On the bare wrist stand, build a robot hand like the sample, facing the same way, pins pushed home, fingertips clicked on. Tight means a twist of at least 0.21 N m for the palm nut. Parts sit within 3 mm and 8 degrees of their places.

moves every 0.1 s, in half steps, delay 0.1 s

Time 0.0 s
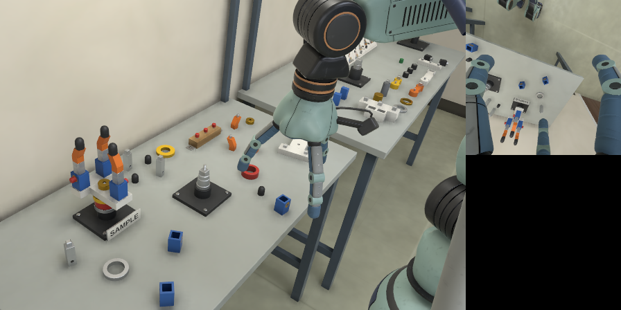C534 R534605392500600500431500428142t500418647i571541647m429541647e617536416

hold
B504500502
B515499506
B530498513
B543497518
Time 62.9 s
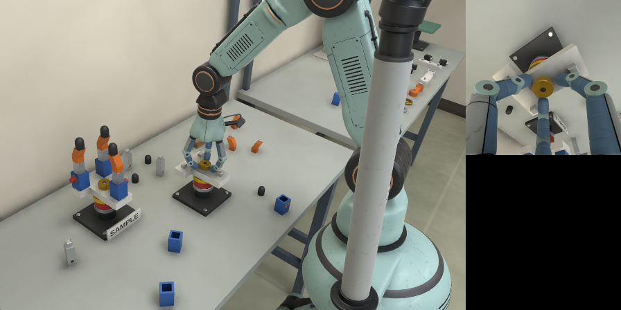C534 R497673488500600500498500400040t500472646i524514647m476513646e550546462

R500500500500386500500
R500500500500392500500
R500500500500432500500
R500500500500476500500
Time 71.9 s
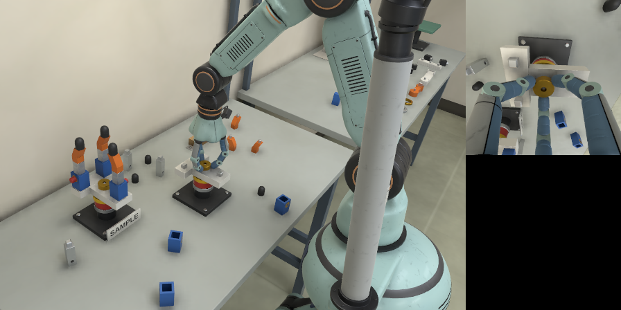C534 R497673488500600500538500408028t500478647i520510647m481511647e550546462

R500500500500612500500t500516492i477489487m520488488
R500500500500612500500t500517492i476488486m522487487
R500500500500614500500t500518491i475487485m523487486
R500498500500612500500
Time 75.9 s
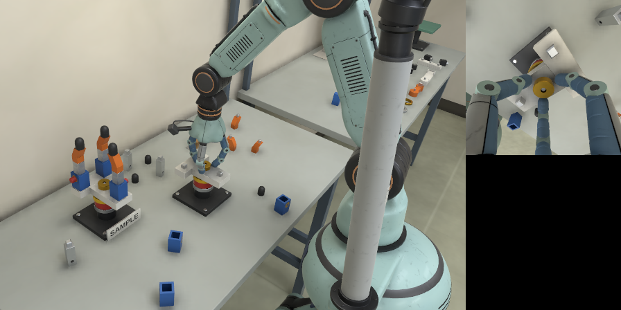C534 R497674488500600500511500599039t500473646i524514647m476513646e550546462

R500500500500386500500
R500500500500386500500
R500500500500386500500
R500500500500386500500
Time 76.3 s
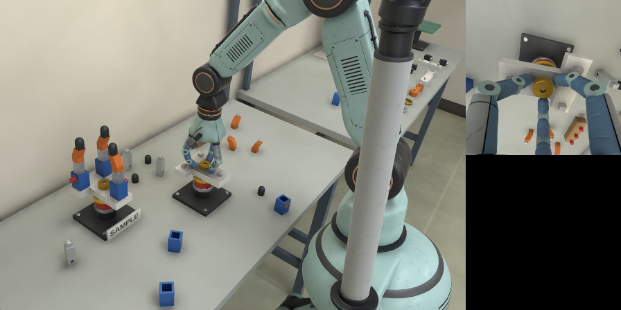C534 R497674488500600500431500573040t500472647i524514647m476514646e550546462

R500500500500386500500
R500500500500386500500
R500500500500386500500
R500500500502386499500
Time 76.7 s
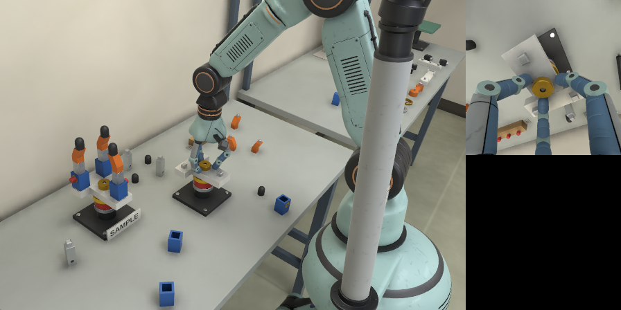C534 R497674488499600499400499496040t500472647i524514647m476514646e550546462

R500500500502386499500
R500500500500386500500
R500500500500386500500
R500500500500386500500
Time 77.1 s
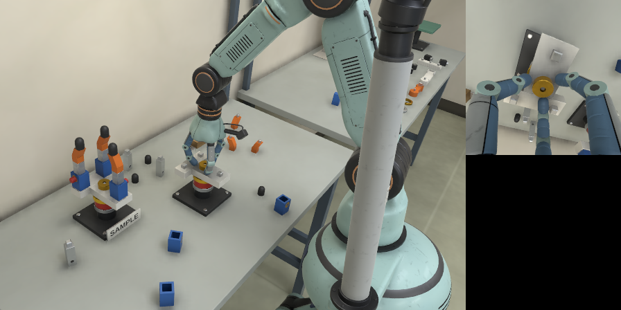C534 R497674488500600500430500428040t500472647i524514647m476514646e550546462

R500500500500386500500
R500500500500386500500
R500500500502386499500
R500500500502386499500
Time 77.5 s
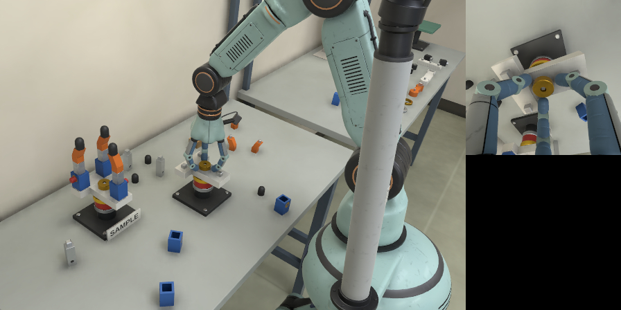C534 R497674488500600500509500400040t500472647i524514647m476514646e550546462

R500500500500394500500
R500500500500434500500
R500500500500476500500
hold
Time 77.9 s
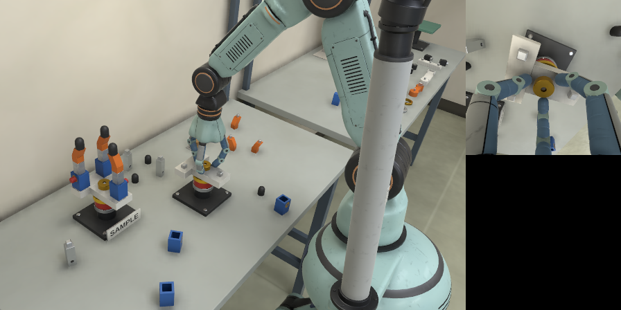C534 R497674488500600500573500431040t500472647i524514647m476514646e550546462

hold
R501500502500504500500t500506500i495497500m504498500
R501500502500506500500
R500500500500510500500t500506500i495497500m504498500
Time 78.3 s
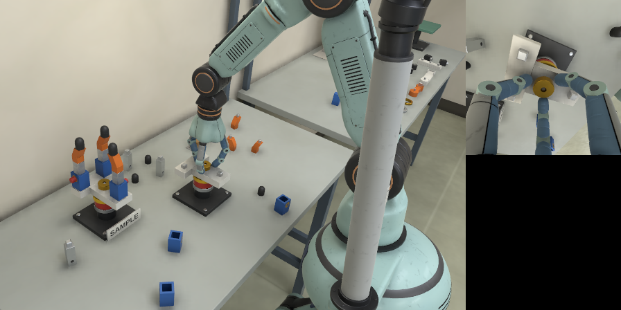C534 R497674488500600500572500430036t500475647i523513647m477513647e550546462

R499500498500514500500t500506500i495497500m504498500
R500500500500520500500t500501500i497499500m504498500
R500500500500530500500i499500499m504497500
R502500499500558500500t500513494i484492492m514491493
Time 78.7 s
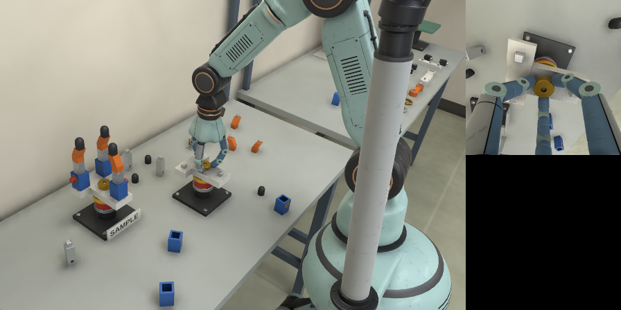C534 R497674488500600500562500422029t500478648i520511648m480512647e550546462

R500500500500586500500t500525487i470484481m527484482
R500500500500598500500t500531482i464481473m533480474
R500500500500600500500t500532480i462480470m535479471
R499500498500602500500
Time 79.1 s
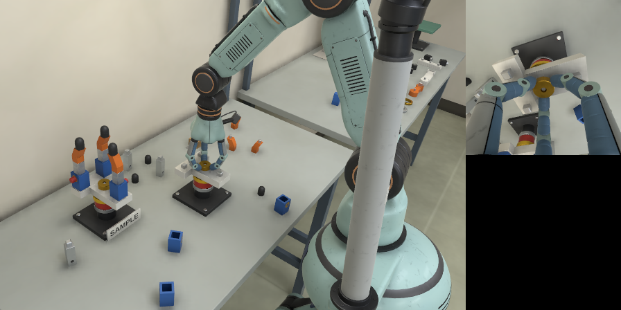C534 R497674488500600500504500400025t500480646i519508646m483511646e550547462

R499498498500602500500i462483471m534478472
R499498498501602502500t500530481i461484471
R499498498501604502500
R499498498500602500500
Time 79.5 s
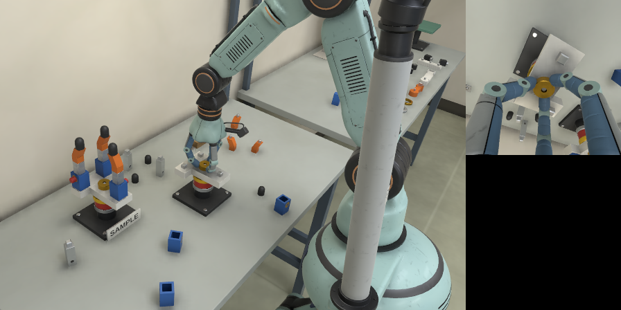C534 R498674488500600500433500426025t500481646i520507646m483512646e550547462

R499498498500602500500
R499498498500602500500
R499498498500602500500
R497498499500602500500t500530482i461485471m533477472
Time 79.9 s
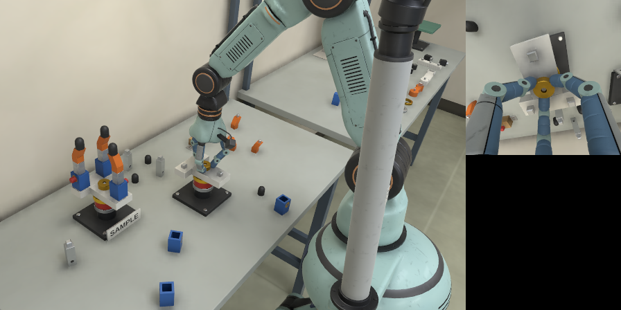C534 R498674488500600500401500484025t500481646i519507646m483511646e550547462

R497498499501600502500
R497498499501602502500
R498498501500604500500
R498498501500602500500
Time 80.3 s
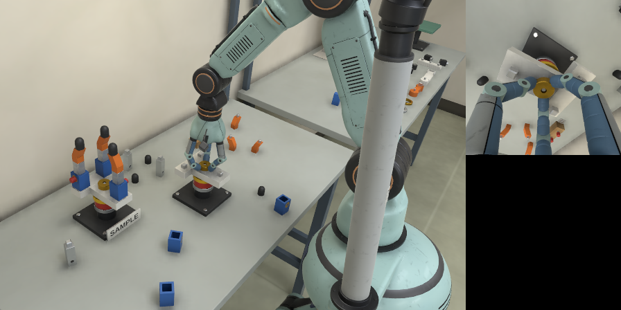C534 R498674488500600500423500564025t500481646i518509646m482511646e550547462

R498498501501602502500
R498498501501602502500
R501498502500596500500m535477471
R501498502500572500500
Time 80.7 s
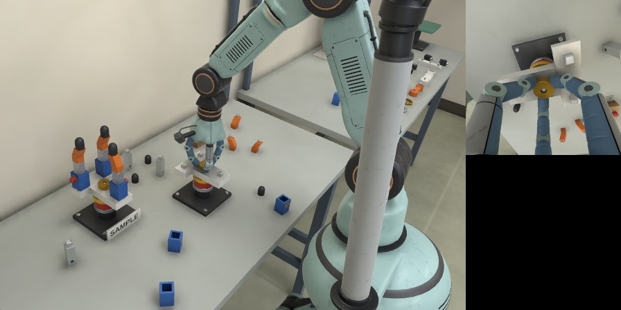C534 R497674488500600500489500599025t500481646i518509646m482511646e550547462

R501496502500546500500
R501496502500534500500i461485472
R500498500500530500500
R501498502500530500500
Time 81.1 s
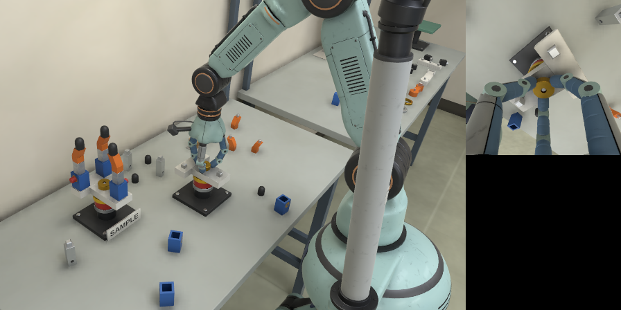C534 R497674488500600500525500597025t500481646i519508646m482511646e550547462

R501496502500530500500
R500498500500530500500
R500498500500530500500
R501496502500530500500
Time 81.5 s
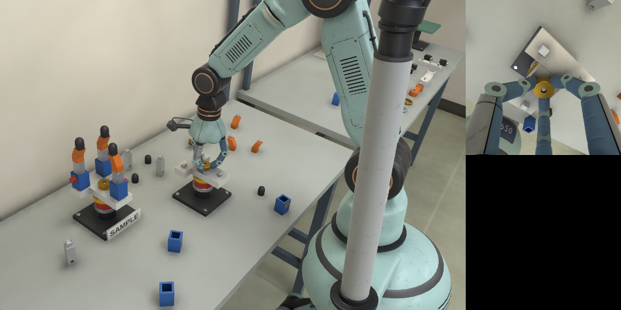C534 R497674488500600500543500590024t500481646i518509646m483512646e550547463

R501498502500530500500
R500498500501522502500i461486471m533474470
R500496500501514502500
R501498502500512500500
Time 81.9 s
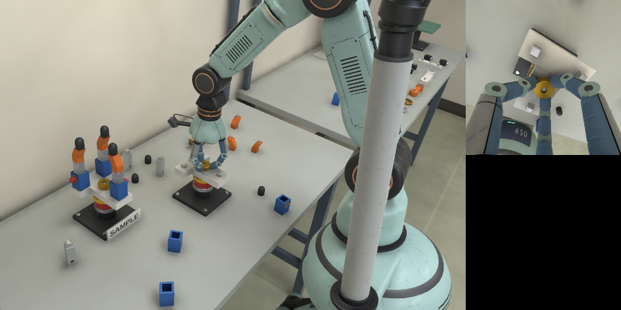C534 R497674488500600500560500580024t500481646i519508646m484513646e550547462

R501498502500510500500
R500496500500510500500i460487472m532472470
R500498500500512500500
R501498502500512500500
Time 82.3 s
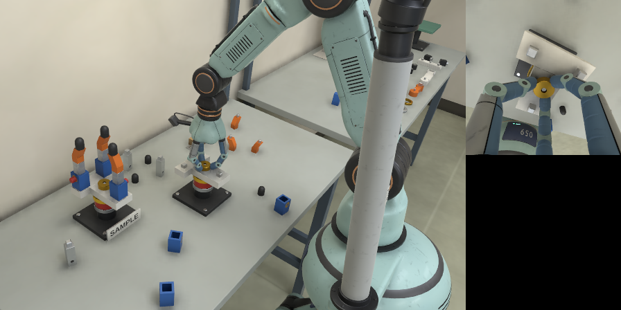C534 R497674488500600500566500575024t500481646i518509646m483513646e550546462

R501496502500512500500
R500498500500512500500
R500498500500510500500
R502498499500510500500
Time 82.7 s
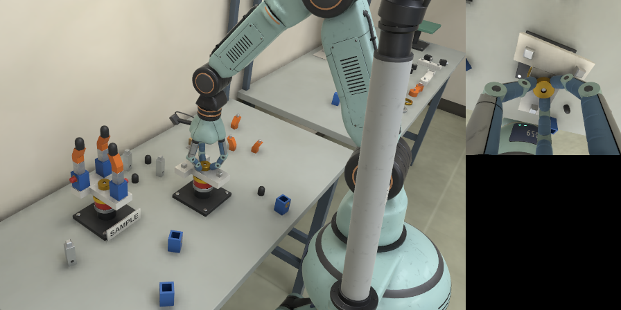C534 R497674488500600500572500570024t500481646i518509646m483512646e550547462

R502498499500512500500m532472470
R500498500500512500500
R500498500500512500500
R500498500500512500500m531471470
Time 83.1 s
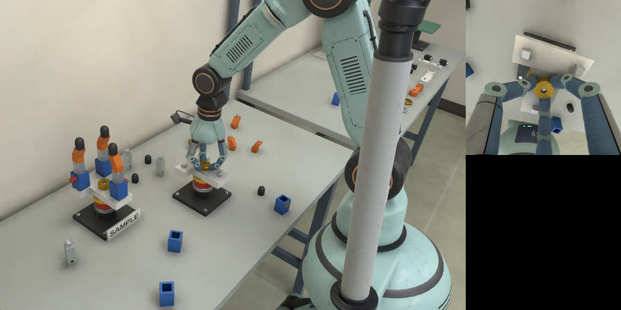C534 R497674488499600500576500565024t500481646i518509646m483512646e550546462

R502498499500512500500
R502498499500512500500
R500498500500512500500
R500498500500512500500
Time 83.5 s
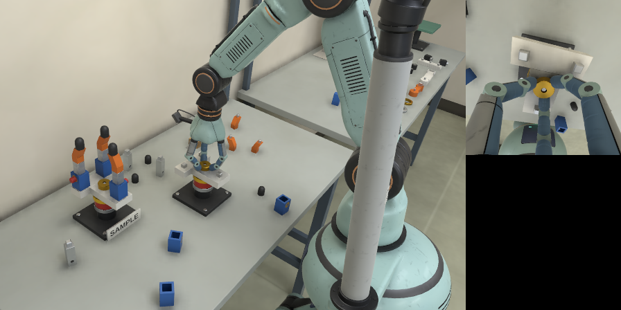C534 R497674488499600500581500558024t500481646i518509646m483512646e550546462

R500500500500498500500
hold
hold
hold
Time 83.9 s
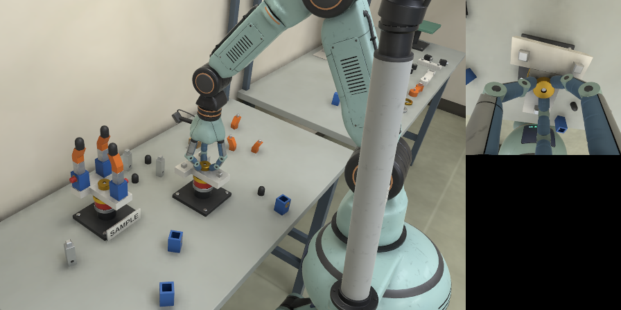C534 R497674488499600500581500559025t500481646i518509646m483511646e550547462

hold
R502498499t500521489i470489482m526478480
Rt500506497i490497496m508493496
R500496500t500499500i501501500m499500500
R500494500t500497500i502502500m497501500
R500488500t500495500i504503500m495502500
R500480500t500490500i507506500m491504500
R500470500i507505500m493503500
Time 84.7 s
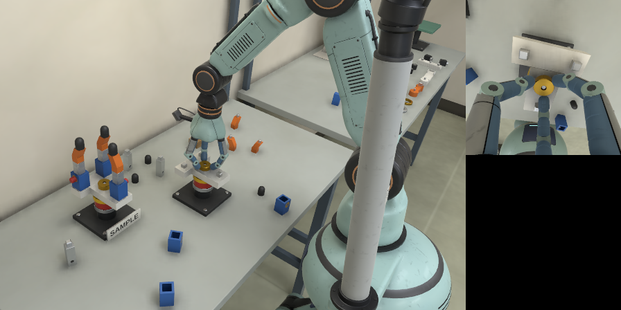C534 R497673488500600500581500558031t500477646i521511646m480513646e551546462

R500464500t500495500i504503500
R500466500
R500472500
R500482500
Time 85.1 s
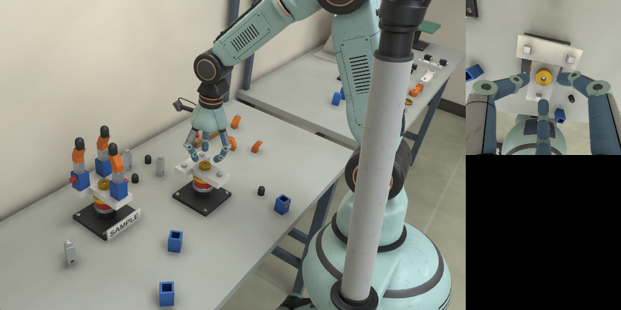C534 R498666488499600500581500558046t500469646i527515647m473516646e555544460

hold
hold
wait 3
R498502501
hold
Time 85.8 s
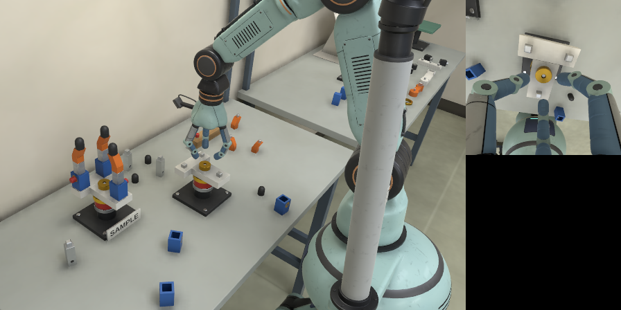C534 R497663488499600500581500558046t500469646i527515647m473516646e556543459

hold
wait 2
B499503500
B498509500
B497517500
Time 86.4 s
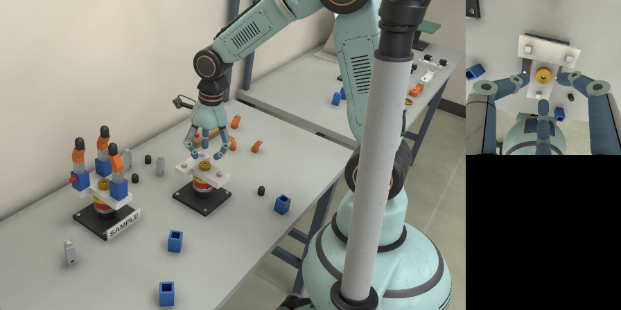C534 R497664488499600500581500558046t500469646i527515647m473516646e556543459

B495523500
R498500496 B494527500
B494530500
B493533500
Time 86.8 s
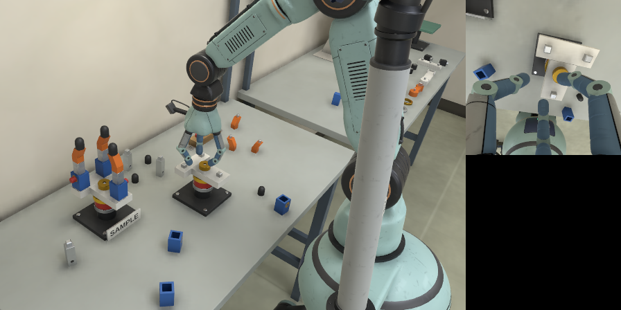C534 R494664481500600500581500558046t500469646i527515647m473516646e552543450

B493535500
B493534500
B493532500
B494529500
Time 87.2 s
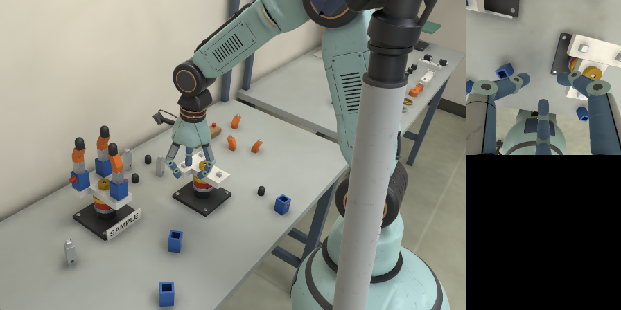C534 R487664465500600500581500558046t500469646i527515647m473516646e546543436

B495525500
B496519500
B497513500
B498507500
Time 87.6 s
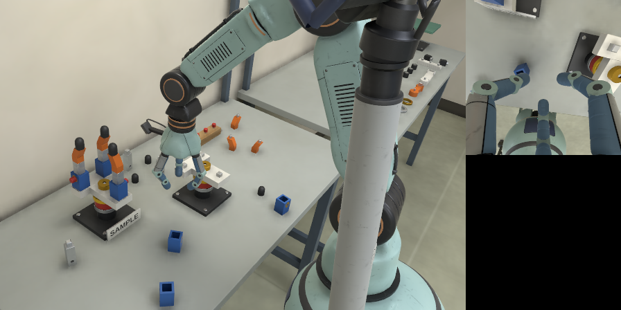C534 R483664455500600500581500558046t500469646i527515647m473516646e542543426

hold
hold
hold
hold
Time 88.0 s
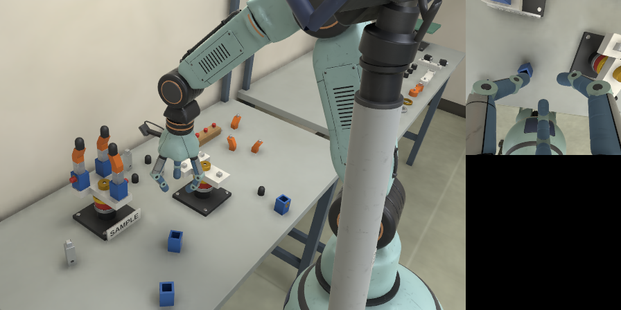C534 R482664453499600500581500558046t500469646i527515647m473516646e541543424

hold
R512494505t500496500i503502500m497502500
R528490510
R549500517500498500500
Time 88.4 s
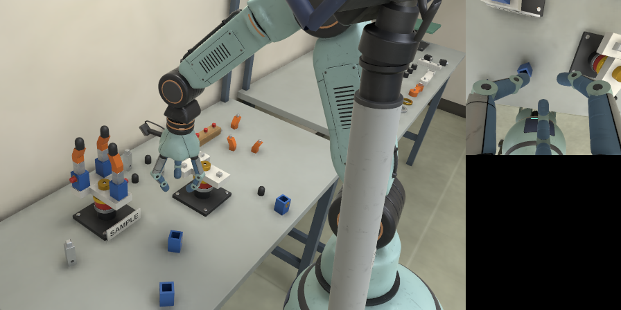C534 R483664453500600500581500558046t500469646i527515647m473516646e542543424

R568516523500496500500
R585528530500492500500
R600530536500490500500
R608532539501488497500
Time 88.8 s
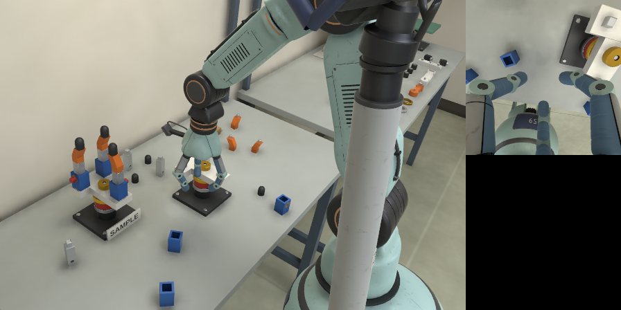C534 R497666459499600500579501561053t500465646i530517647m470517646e548541424

R610534538501488497500
R610534538501488497500
R607532537502488499500
R602532535502490499500
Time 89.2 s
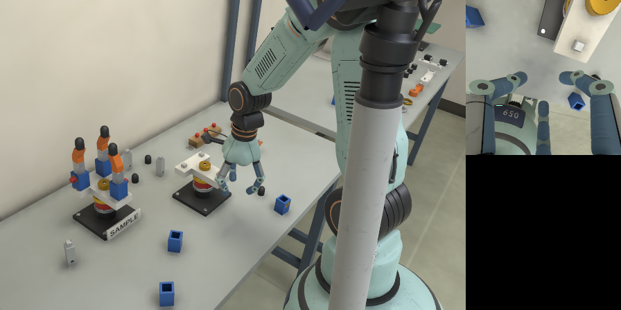C534 R521673467499600499574501568053t500465646i530517647m470517646e552540426

R596530533501490497500
R585526530501490497500
R572524526
R556526521501496497500
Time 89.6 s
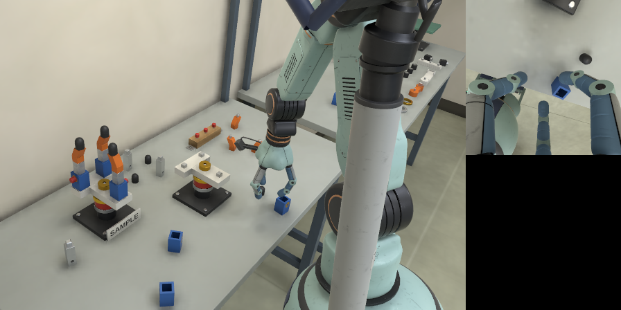C534 R540679474499600499569501572053t500465646i530517647m470517646e554541433

R542528516
R523528510
R509524504
R503514501
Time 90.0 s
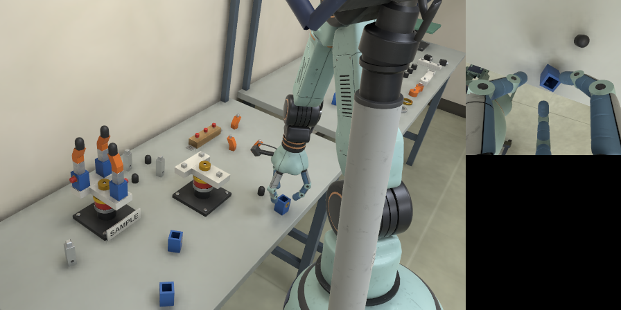C534 R551685478500600500567500574053t500465646i530517647m470517646e555544441

hold
hold
hold
R498514501t500502500i497498500m502498500
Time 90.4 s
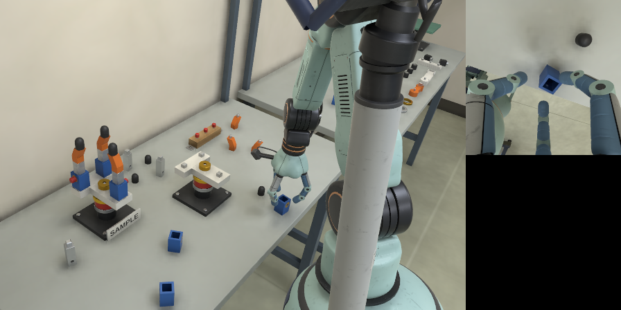C534 R551687478500600500567500574053t500465646i530517647m470517646e555545442

R498526501t500507498i490494497m509494497
R499530503501502502500t500503499i496498499m504498499
R499530503t500509498i489494496m511494497
R500526500t500498502i504503502m496502502
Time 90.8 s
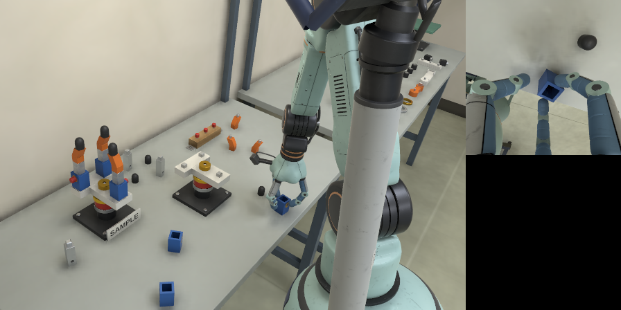C534 R551692478500600500568500574041t500470645i524514645m476514645e553547447

R500520500i505503502
Ri507504502m493504502
R500502500t500498500m497502501
hold
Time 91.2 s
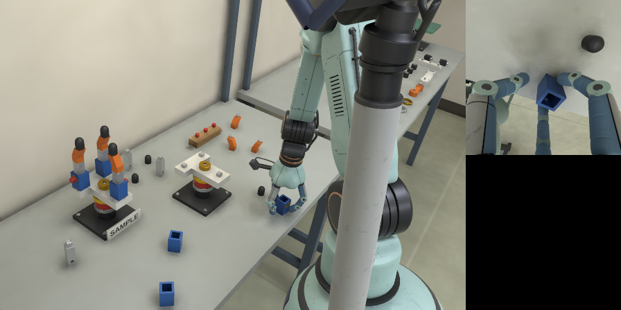C534 R551696478500600500568500574047t500469647i527516647m473515646e552550451

hold
Ri494497501m506497500
Ri495497501m505498501
Rm505498501
Ri495497501m505497501
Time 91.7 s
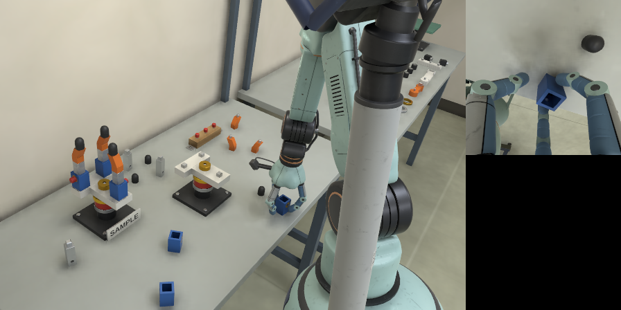C534 R551696478500600500568500574043t500468646i524514647m475514647e552550451

Ri495497501
Rm505497501
Ri495497501m505497501
Ri495498501
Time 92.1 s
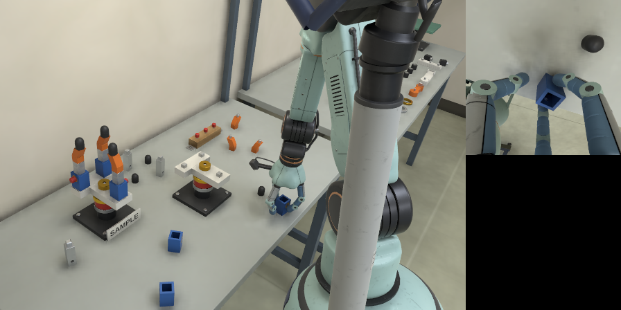C534 R551696478500600500568500574039t500468646i522512649m478512649e552550451

Ri494498500m506498500
Ri492498499m507498499
Ri492498498
hold
R497500499
R496484500
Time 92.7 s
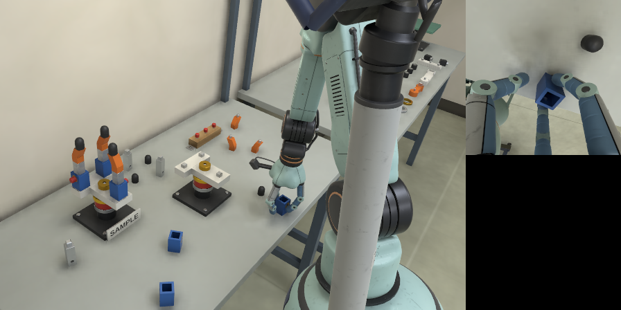C534 R551695478500600501568500574037t500468646i521511651m479511650e552550451

R490468503500496500500
R468458512500484500500
R446452521500466500500
R430452530500442500500
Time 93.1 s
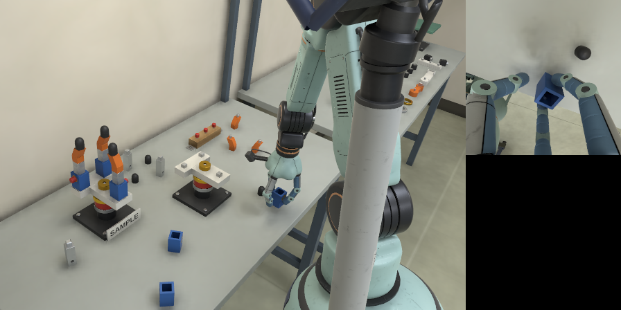C534 R546688480500600501561500579037t500468646i521511650m478511651e553547445

R420452532500424500500
R416450534500416500500
R418450533500414500500
R418450533500412500500
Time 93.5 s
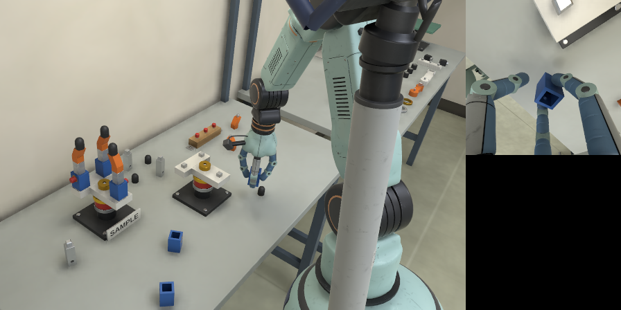C534 R529677487500600501508499600037t500468646i521510650m479511651e550545439

R417452532498414501500
R416452533498414501500
R420452532499418503500
R427456529501428502500
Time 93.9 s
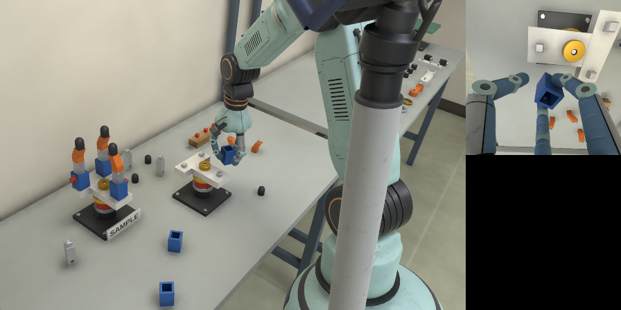C534 R513668493500600500452500588037t500468646i521510650m479511651e546546439

R435464527500444500500
R448488522500466500500
R461510516501484502500
R480522508
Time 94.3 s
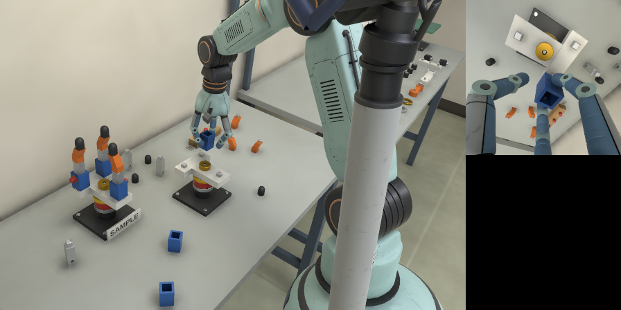C534 R498661499500600500419500559037t500468646i521510650m479511651e541549441

R495522503
R500514500500500500500
R500504500
hold
